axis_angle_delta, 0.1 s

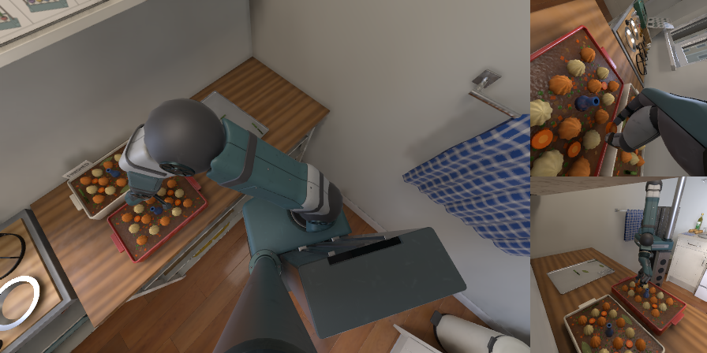R 292 551 115, 43 0 -90, -17 98 -8, 10, tips 15 29 124, 15 62 125, 7 45 63. Base. Camera -6 159 790, 35 -9 -93, -25 -97 0

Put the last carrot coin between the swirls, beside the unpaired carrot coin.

position: -5.0 2.8 0.0; rotation: 0.00 0.00 1.00 5.2; gripper: 0.0; thumb: 0.1 0.8 -0.2; index: 0.1 -0.6 -0.2; middle: 0.0 0.0 0.0
base: 0.0 0.0 0.0
